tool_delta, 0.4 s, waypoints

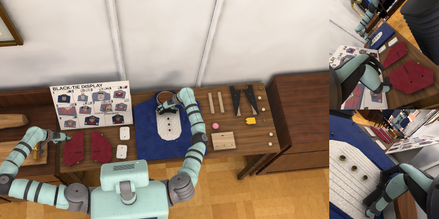R 74 1859 812, -5 100 -5, -99 -6 -10, 81, tips 13 -20 98, 18 91 104, 3 90 105. L -480 1761 579, 1 100 1, -95 1 -31, 11, tips 14 -23 91, 14 -56 92, 5 -36 62. Base. Camera 2761, 3 91 40, 100 -3 0

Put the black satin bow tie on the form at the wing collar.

R500499507500500500500t500502500i500493502m500495500 L500500500500500500501t500500500i500500500m500500499 B500500500
